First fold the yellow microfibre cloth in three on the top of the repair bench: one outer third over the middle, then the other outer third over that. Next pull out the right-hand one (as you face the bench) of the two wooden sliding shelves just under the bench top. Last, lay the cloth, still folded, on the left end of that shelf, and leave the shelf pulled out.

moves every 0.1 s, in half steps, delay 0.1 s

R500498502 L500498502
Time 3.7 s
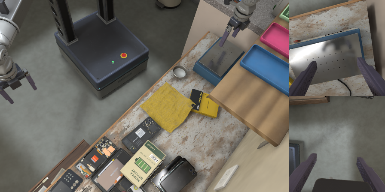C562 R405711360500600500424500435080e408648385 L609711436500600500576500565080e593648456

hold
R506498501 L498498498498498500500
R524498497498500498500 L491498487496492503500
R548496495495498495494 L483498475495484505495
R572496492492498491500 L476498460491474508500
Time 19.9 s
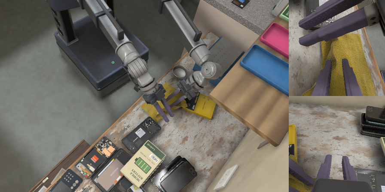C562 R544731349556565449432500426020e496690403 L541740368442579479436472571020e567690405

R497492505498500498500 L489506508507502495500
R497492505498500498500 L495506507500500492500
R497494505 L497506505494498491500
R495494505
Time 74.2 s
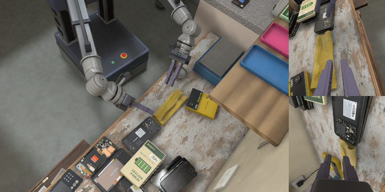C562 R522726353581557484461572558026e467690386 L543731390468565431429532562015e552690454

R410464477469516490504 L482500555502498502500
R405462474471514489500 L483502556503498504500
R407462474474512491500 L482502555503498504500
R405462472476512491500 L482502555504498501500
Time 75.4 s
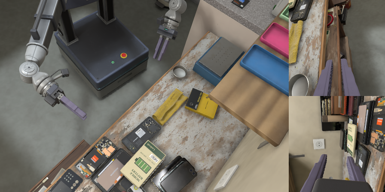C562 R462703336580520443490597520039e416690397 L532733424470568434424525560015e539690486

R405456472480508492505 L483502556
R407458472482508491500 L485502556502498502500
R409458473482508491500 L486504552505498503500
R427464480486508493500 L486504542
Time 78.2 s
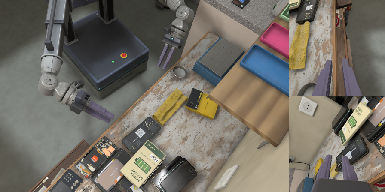C562 R492715340587539470454586477020e436690384 L538733409465568435424520562022e548690471

R591534527498468521500 L518496449500502500500
R588532523500468518496 L518496449500502500500
R584530524500470518500 L518496449500502502500
R580528525502468518497 L518496449
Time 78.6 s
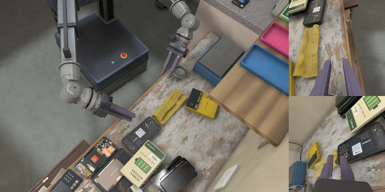C562 R509722345586550487449579466013e448690379 L541733399464567435425520563022e551690463

R576526524503468516500 L518498447502502502500
R571524520503468516500 L516500448
R567522521505468515500 L517500450504500501500
R562520522507468515497 L517500450505498503500
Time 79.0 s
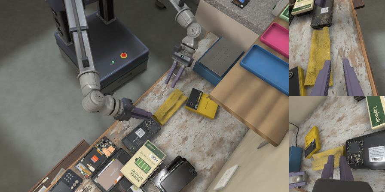C562 R527729350579561511450574455010e470690367 L546733386462568437425518564022e557690448

R557518521509468516500 L517502450505498503500
R555520520509468516500 L515506450506500501500
R553520520507468517500 L515510452508500500500
R551520518506470519495 L513514455512498500500
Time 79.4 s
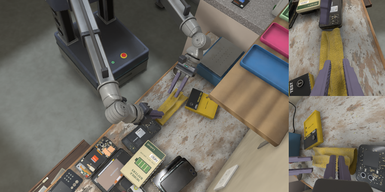C562 R537733354568567530452571449004e484690360 L548734376462570440425514564022e560690438

R548524517504472522500 L508518470514498497500
R542526516501476524500 L503522483515498495500
R527528513494486524500 L499520494515498493500
R515526511490494522500 L498514498513498493500
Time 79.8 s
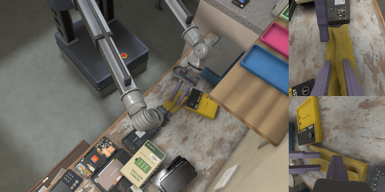C562 R547739357547578542450563440000e507690353 L550740370465578448424509565022e561690425

R506520509489498518500 L498510502509500494500
R503512504492500512500 L500506502507500496500
R500504502495500505500
R500500502
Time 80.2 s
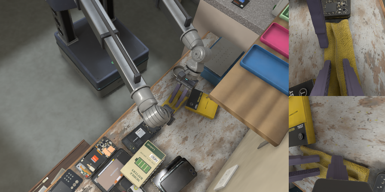C562 R548743358539584538445555436000e512690356 L550742370467582453424507565022e560690423

hold
L498498500500500500490
L498498500500500500490
L500498502500500500490
hold
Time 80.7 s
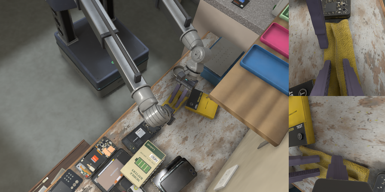C562 R548743358539584538445554436000e512690357 L550742370467582453424507565022e560690422

hold
L500498500500500500503
hold
hold
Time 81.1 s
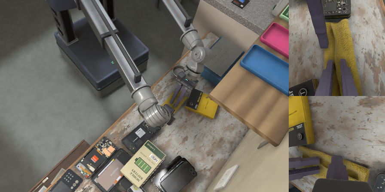C562 R548743358539584538445554436000e512690357 L550742370467582453424507565012e560690422

L498496502
hold
L498496502500500500492
L498498502
L497498505500500500492
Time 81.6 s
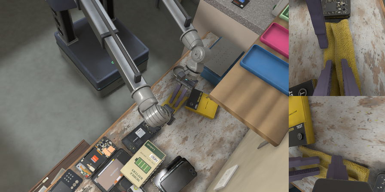C562 R548743358539584538445554436000e512690357 L550742370467582453424507565016e560690423

L495498505
L493498507500500500495
L493498507500500500493
L493498507
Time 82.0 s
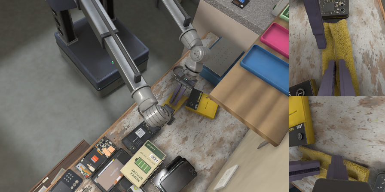C562 R548743358539584538445554436000e512690357 L549742371467582453424507565007e559690423

L495498505
hold
L498498502
hold
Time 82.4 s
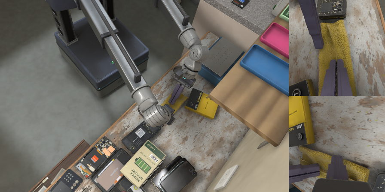C562 R548743358539584538445554436000e512690357 L548742372467582453424507565001e558690424

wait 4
L502494500498500500500
L504492499496500503500
L507490496497502507500
L509490494500502510500
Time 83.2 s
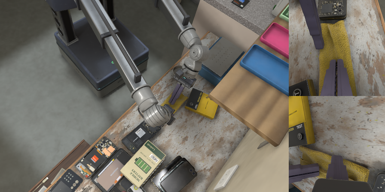C562 R548743358539584538445554436000e512690357 L548741372467581452424507565001e559690425

L511494492502502510500
L511496492505502507500
L511498492508504509500
L511500492510504508500
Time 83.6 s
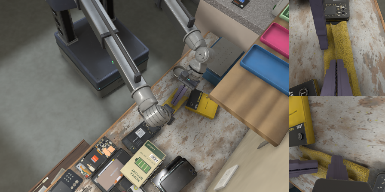C562 R548743358539584538445554436000e512690357 L550740370460580455425500566001e565690420

L509502494511502506500
L505504497511502504500
L502506500510502500500
L500508500510502498500
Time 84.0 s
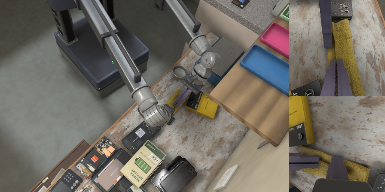C562 R548743358539584538445554436000e512690357 L552741368456581462426492567001e569690414

hold
hold
hold
L502496500498500502500
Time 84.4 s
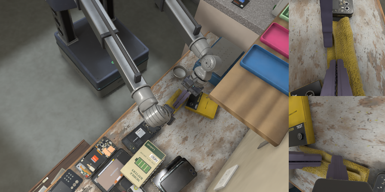C562 R548743358539584538445554436000e512690357 L552743368457583465427490567001e568690413

L504494497
L505494497498500500500
L505498497498500498500
L504500499499500496500
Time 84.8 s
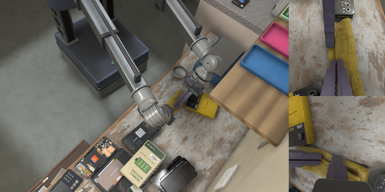C562 R548743358539584538445554436000e512690357 L553742367456583464427491568001e569690412

L500502500501500496500
R498490502500502492500
R498482502501502484500
R496470503501504473500 L500498502
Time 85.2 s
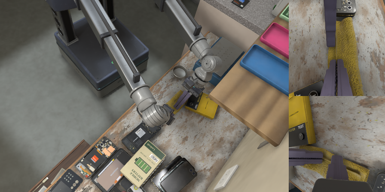C562 R548742358544582538448557437000e509690357 L553743367458584465427492567001e568690412

R495462503497508466500
R491464506489510465500
R491470514482512469500
R487480519475514476500
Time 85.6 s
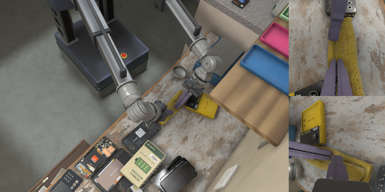C562 R547736359562572531457564436000e499690361 L553743367458584465427492567001e568690412

R486488521470514484500
R488494521467514490500
R488496521464516495500
R488498523463516499500
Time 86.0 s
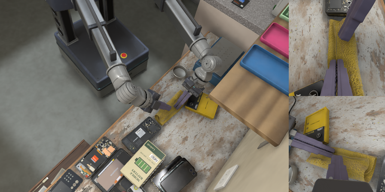C562 R544734363571570508456553427000e490690378 L553743367458584465427492567001e568690412

R486498523464516501500
R490498522464514505500
R495500525465514509500
R506504529468514514500
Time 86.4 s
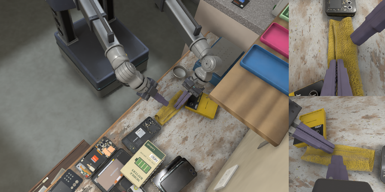C562 R542734367569570482447532421000e487690399 L553743367458584465427492567001e568690412

R517506535471516518500
R527512535474514524500
R531518533481512528500
R525524524495508527500
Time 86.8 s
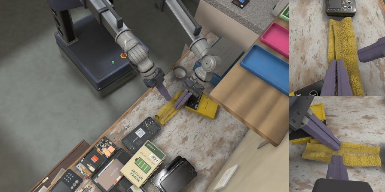C562 R547737375553575460435504424000e499690420 L553743367458584465427492567001e568690412

R512528510507504523500
R504524501511502516500
R502516502510500510540
R500508502505500507540
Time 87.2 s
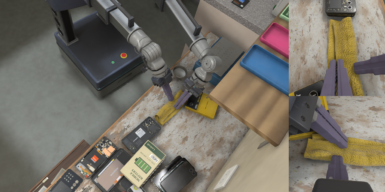C562 R549742376542582462434500425000e506690420 L553743367458584465427492567001e568690412

R500502502503500504540
R498498502500500500540
R498496500500500500540
R500496500500500500540
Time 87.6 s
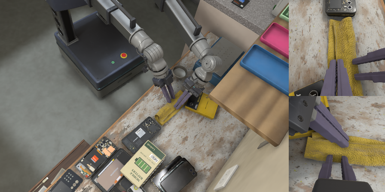C562 R549743376541584464434500425026e508690418 L553743367458584465427492567001e568690412

R500498502500500500540
R500498502500500500540
R498496502500500500536
hold
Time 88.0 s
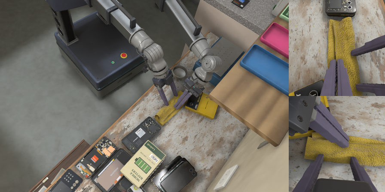C562 R549743376540584464434500425057e508690418 L553743367458584465427492567001e568690412

hold
hold
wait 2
R500496500
R497496496501498496500
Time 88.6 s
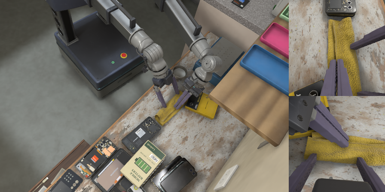C562 R549743376541584464434500425080e508690418 L553743367458584465427492567001e568690412

R492494491505496493500
R485494485504496491500
R482494479503498493500
R478494474
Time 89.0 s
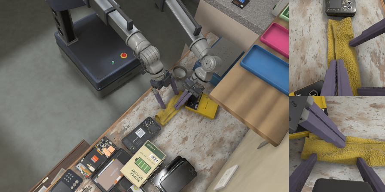C562 R547742373545583467435505424080e503690414 L553743367458584465427492567001e568690412

R476496474
R476498474
R479498478498502502500
R484498481497502505500
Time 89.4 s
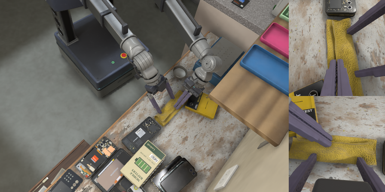C562 R543742368546583467436506424080e500690410 L553743367458584464427492567001e568690412

R489500488497502507500 L500496502500500500514
R495500495497502507500 L500494502498500500500
R498498500497502507500 L500492502494500501500
L500490498492500502500
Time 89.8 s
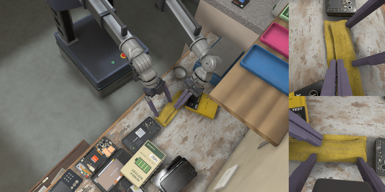C562 R540743365542584465434502425080e500690408 L553743367458583464427492567004e569690413

L501490494492498500500
R498498500 L502494489493498497500
L501496485493500495500
L501498484495500493500
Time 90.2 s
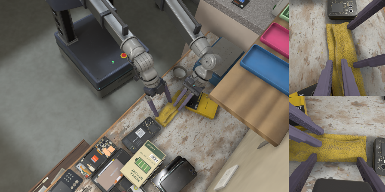C562 R540743365541584464434500425080e501690408 L553741365459582459426497567015e568690413

L501502485496500491500
L502504491498500490500
R500496502498500498500 L503502495498500492500
R498490502495500495500 L502496500496500499500
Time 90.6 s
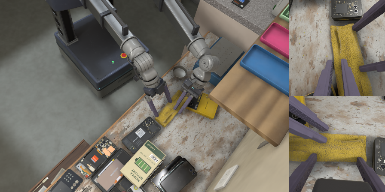C562 R540743365541584464434500425080e500690409 L554742363464583457426503567015e566690412

R496482503492500489497 L500488502493500504500
R492470502490500482500 L498478502487500507500
R490462500487500476493 L499470504484500511500
R481458498489504474500 L499466506482500512500
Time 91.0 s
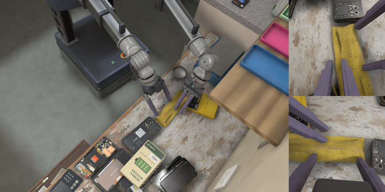C562 R539739365549577459434502425073e494690412 L554740362462579452426505567015e568690416

R473460495495508473492 L500464510480498512506
R465462491498510472500 L493464524482500510500
R465464489501510473495 L489468537483500507508
R471470489502508477500 L489474537487500505500
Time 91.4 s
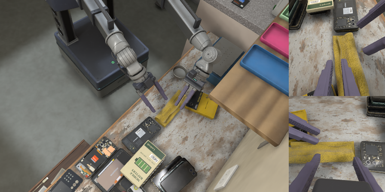C562 R534732364559567454432511428065e485690415 L553734365456569443425508566015e569690423

R478478494503506483500 L490482531490502502500
R489486498 L493490518
hold
hold
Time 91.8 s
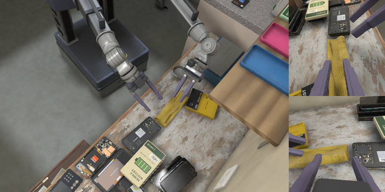C562 R529728362565559452430521431060e478690415 L551731371454564438426511566023e568690432

hold
R483492495501504496500 L494498513
R463484487504510489500 L489498529500498500500
R441476479508514480500 L483498546500498498500
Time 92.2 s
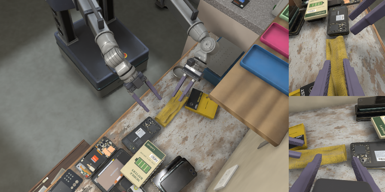C562 R525727361565558451429524434060e474690414 L550731374455564438425511566023e567690435

R425472474511518473497 L476500556499498496500
R419468471513520471500 L476502562501498496500
R419468471511520471500 L476502562502498498500
R419466471511518471500 L478502562502498498500
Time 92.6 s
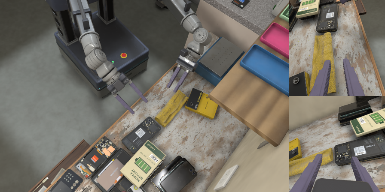C562 R509721355569548446428544447057e458690412 L546731386457565437425512564023e560690447

R416466470513516471497 L476502562501498496500
R418466469513516471500 L476500562499498496500
R419466471512516469500 L476500562499498496500
R419466473512514469500 L478502562502498498500
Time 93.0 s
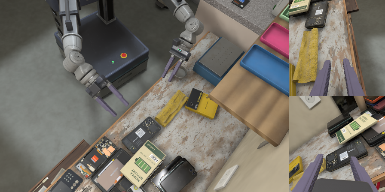C562 R494715349572539442433561458054e446690410 L541732397460566437424514563023e555690457

R416464470512514469500 L476502562502496498500
R418464469512512469500 L476502562501496496500
R421464471514512469496 L476502562
R419464471514510469500 L476502562502498498500
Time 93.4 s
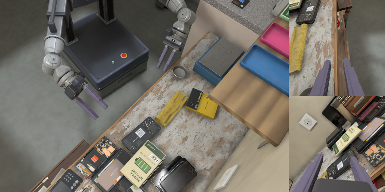C562 R476708342574528439446579471054e431690406 L536733410463567436423516562023e548690471

R419464471514510469495 L478502562501498496500
R419464471514508467500 L478502562
R419462471514508467495 L478502562501498496500
R419464471514508469500 L478502562
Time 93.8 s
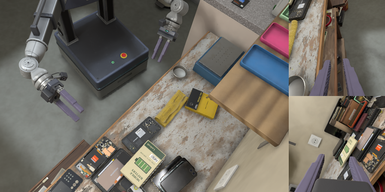C562 R458701336575517436465592484047e415690402 L531733423465569436422517561023e541690484

R419464471514506467500 L476502562502498498500
R419462473514504467500 L478502562501498496500
R419462473514504467500 L477502560501498496500
R435468478511502473500 L481500549
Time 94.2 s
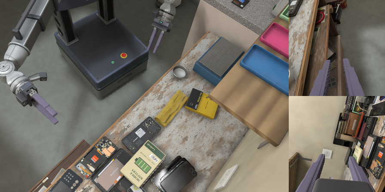C562 R438693329575504434491600496047e397690395 L525734438469570436422519559023e532690500

R454476485507502482497 L487500535500498498500
R478486492504502491497 L494500520
R493494497501500496497
R502496500500500500497
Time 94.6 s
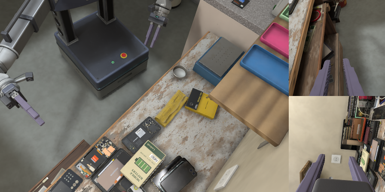C562 R432690327575500434500600500044e391690393 L523734443470570435422520559023e530690505

hold
hold
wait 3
R500502502 L500502500
R500508502e500510500 L500510500e502510498
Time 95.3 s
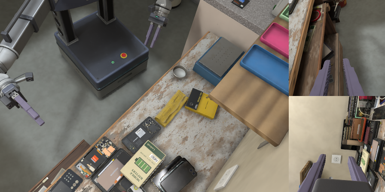C562 R432690327575500434500600500044e391690393 L523734443470570436422520559023e530690505

R500516502e500518500 L502518502e502518498
R502524502e500526498 L502526502e502526500
R502532502e500534498 L500532502e502534500
R502538500e500540498 L500540500e500540498
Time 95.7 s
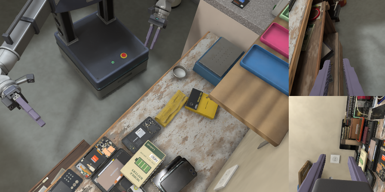C562 R432694327575500434500600500044e391694393 L523738443470570436422520559023e530694505

R500544500e500544498 L500546500e499544496
R500552500e500546498 L502554500e501546494
R500554502e500546500 L502556502e499546494
R502552502e500544500 L500554502e499544496
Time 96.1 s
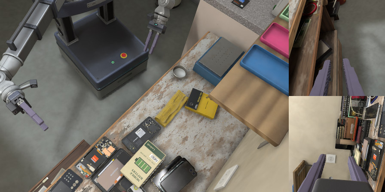C562 R432705327575501434499600501044e391706393 L523749442470571436422520559023e530706504

R502548502e500544500 L500552502e500544498
R500550502e500544498 L500552502e499544496
R500548502e498544498 L500552500496500503500e502544498
R500548500e500546498 L500550500e502546498
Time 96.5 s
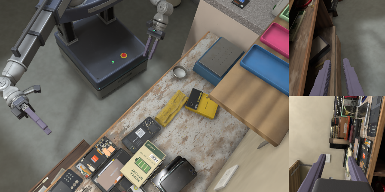C562 R432716327575502434499600501044e391716393 L523760443471572437422520559023e530716504

R502546500e500544498 L502550500e502544500
R502548502e500546498 L502550502e500546500
R500546502e500544500 L500550502e500544500
R500548502e500544498 L500550502e500544500
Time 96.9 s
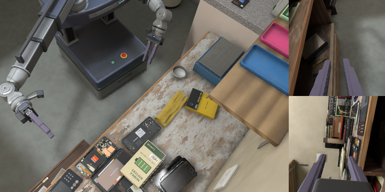C562 R432726327575502434499600501044e391726393 L523769443470572437422519559023e530726504

R500548500e500546498 L500552500e500546498
R502548500e500544498 L500552500e500544498
R502548502e500544498 L500552502e500544498
R500548502e500544500 L502550502e500544500
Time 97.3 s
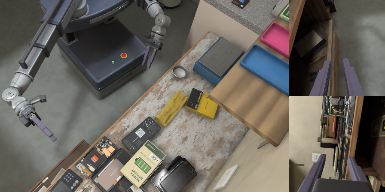C562 R432736327575502434499600501044e391736393 L523780443470572437422519559023e530736504

R500548502e500544500 L502550502e500544498
R500548500e500544498 L500550500e500544498
R502548500e500546498 L500550500e500546498
R502546500e500544498 L500548500e500544500
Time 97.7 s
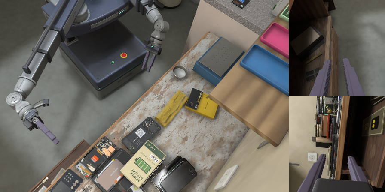C562 R432745327575502434499600501044e391743393 L523788443470572437422519559023e530743504

R500546502e500546500 L502550502e500546500
R500548502e498546500 L502552502e500546498
R500546502e500544500 L500550500e500544498
R500548500e500546498 L500552500e500546498
